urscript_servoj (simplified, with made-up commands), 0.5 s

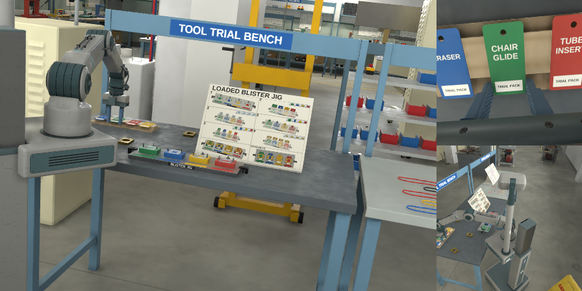R joints -48 71 -4 50 5 60 9, 537 501 865, -1 1 -100, 58 -82 -1, 45. Torso joints 592. Base. Camera -677 -1470 1423, 66 70 -26, 74 -66 11
servoj([-0.8335, 1.2316, -0.0672, 0.8724, 0.0836, 1.0408, 0.1530])
rq_move(151)
set_torso([0.592])
set_base([0.000, 0.000, 0.0000])

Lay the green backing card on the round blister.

servoj([-0.8238, 1.1106, -0.0656, 1.0304, 0.0803, 1.0037, 0.1357])
rq_move(169)
set_base([0.000, 0.000, -0.0001])
